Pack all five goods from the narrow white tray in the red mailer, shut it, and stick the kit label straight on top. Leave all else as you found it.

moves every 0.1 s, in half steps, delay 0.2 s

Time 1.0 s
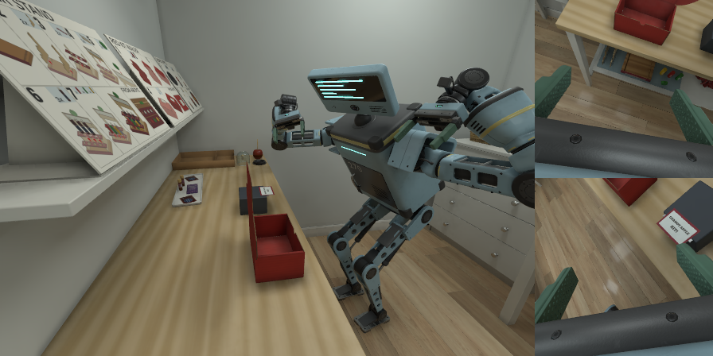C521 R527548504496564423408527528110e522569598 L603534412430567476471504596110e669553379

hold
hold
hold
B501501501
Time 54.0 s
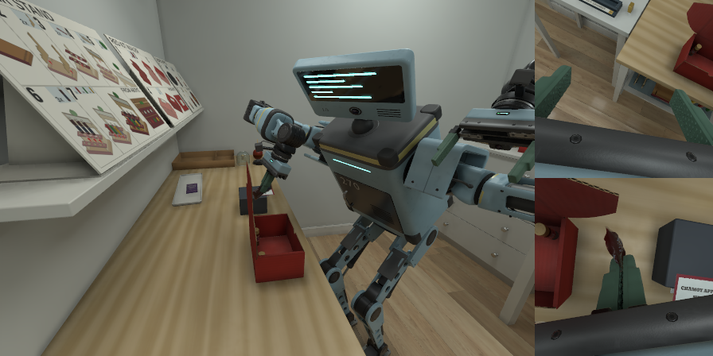C521 R499583443456590497452480586002e493523513 L595534353435567465457505590110e665553330

R512502459504464488500
R508502460504462488500
R506504461504462488500
R506504459504462488500
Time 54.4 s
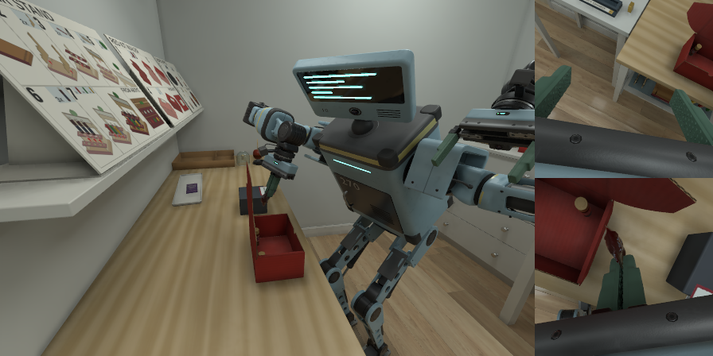C521 R504583433467594489429483569002e492525509 L595534353435567465457505590110e665553330

R506504459504462488500
R506504461504464488500
R507504463504464488500
R507504463504462488500
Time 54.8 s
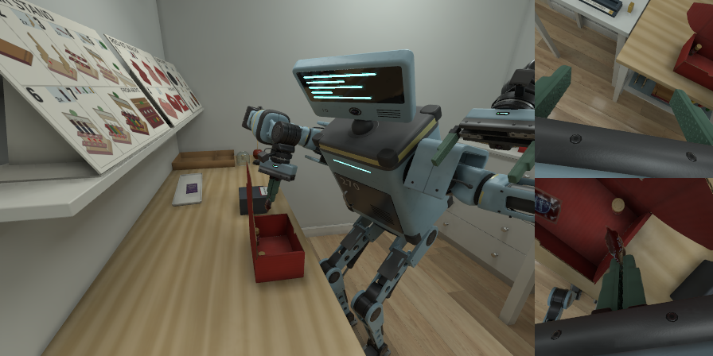C521 R505583424479596484412488546002e491529505 L595534353435567465457505590110e665553330

R506502461504462488500
R506502461504462488500
R507504463504462488500
R507504463504464488500
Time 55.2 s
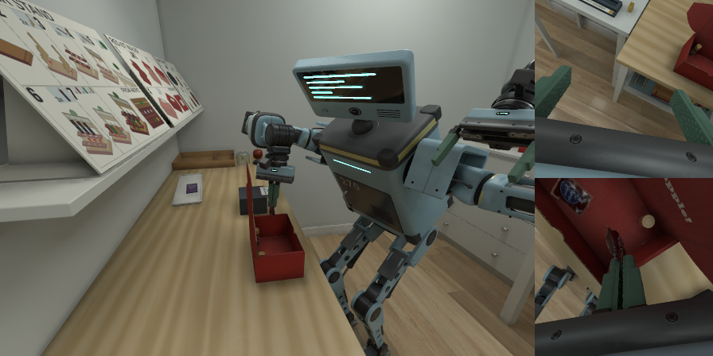C521 R506584416492598483402495521002e491533498 L595534353435567465457505590110e665553330

R506502466504466488500
R505502474503472490500
R502502484502482495500
R502500493501490497500
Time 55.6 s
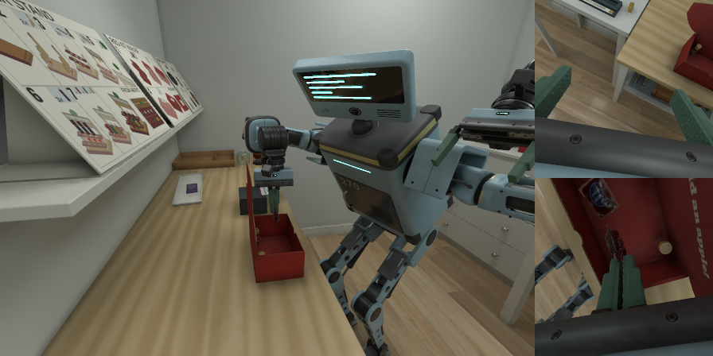C521 R508584408505599486400504494002e492537490 L595534353435567465457505590110e665553330

hold
hold
hold
hold
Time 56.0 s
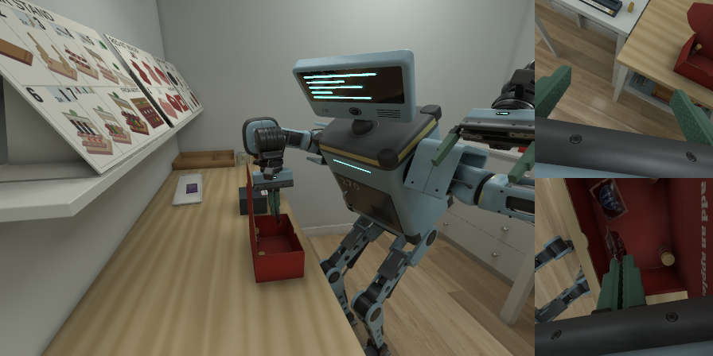C521 R508584406509599488401507486002e493538488 L595534353435567465457505590110e665553330

hold
hold
hold
hold
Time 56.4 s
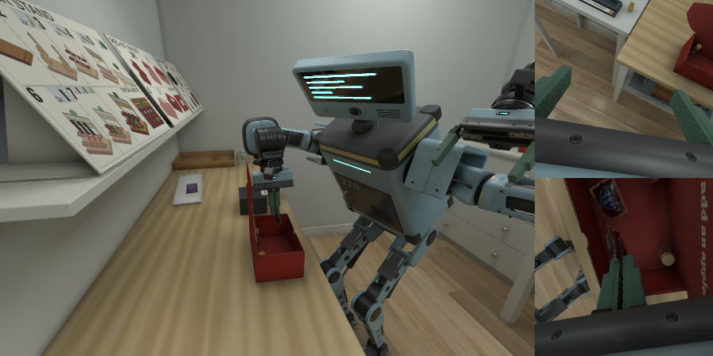C521 R508584406509599487401507486002e493539488 L595534353435567465457505590110e665553330

hold
hold
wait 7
R501524502e498504501
R501550502
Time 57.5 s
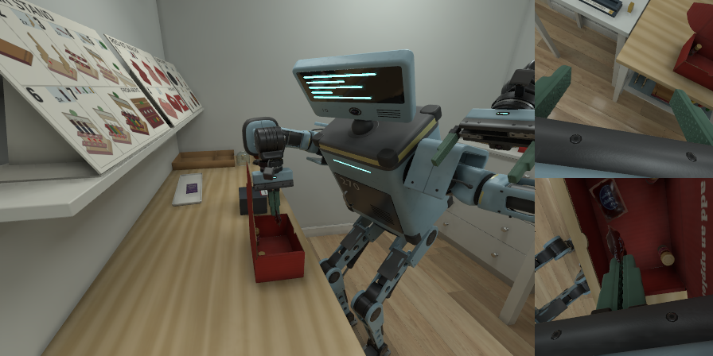C521 R508584406509599487401507486002e493538488 L595534353435567465457504590110e665553330

R500576504
R500586504
R501580504
R501564502
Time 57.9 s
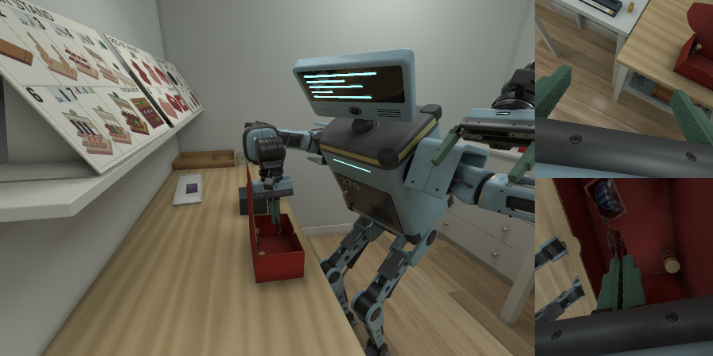C521 R508594407509599488401507486002e491542488 L595534353435567465457504590110e665553330

R500552500
R500544500
R501536502
R500528500500500500540
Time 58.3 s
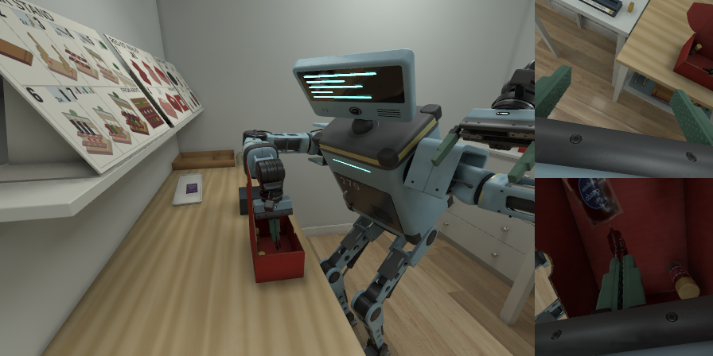C521 R508609407509599488401507486002e490550488 L595534353435567465457504590110e665553330

R498518501500500500540
R498508501500500500540
R500502500500500500539
hold
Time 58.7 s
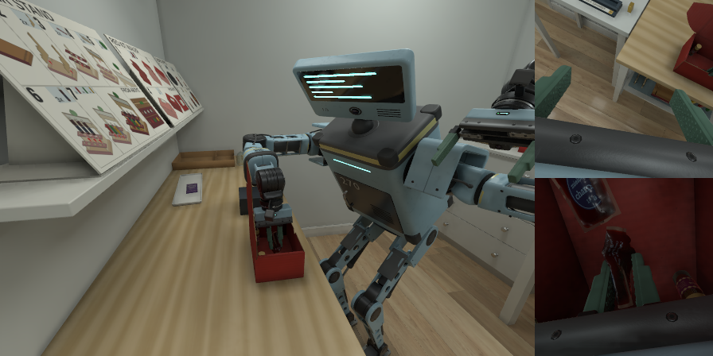C521 R508615407509599488401507486026e490554488 L595534353435567465457505590110e665553330

hold
hold
hold
hold
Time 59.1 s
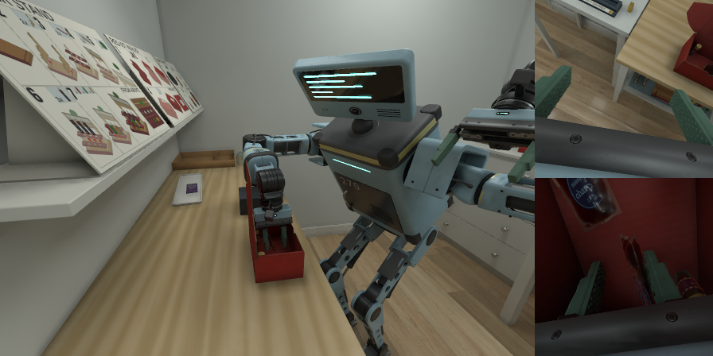C521 R508615407509599488401507486051e490554488 L595534353435567465457505590110e665553330

hold
hold
hold
R498470501
R498438501
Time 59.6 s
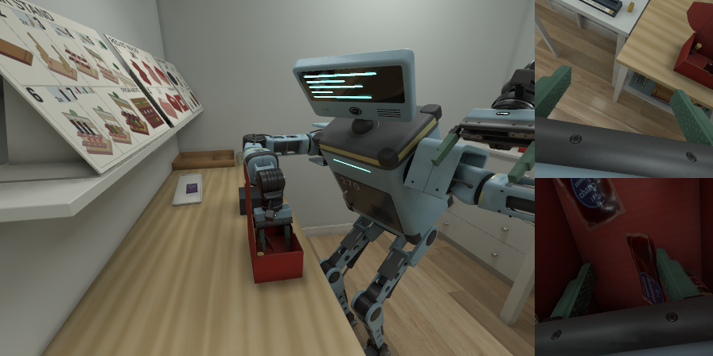C521 R508615407509599488401507486065e490554488 L595534353435567465457505590110e665553330

R500408500e504444505
R501398502500504500500
R499406509500514504500
R496426519499524509500
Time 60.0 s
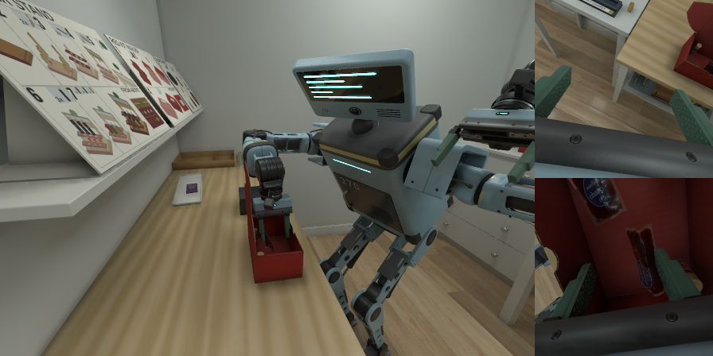C521 R508603407509599487401507486065e490547489 L595534353435567465457505590110e665553330

R494460528500530511500
R493488531498534511500
R491502531498536511500
R493502531498538511500
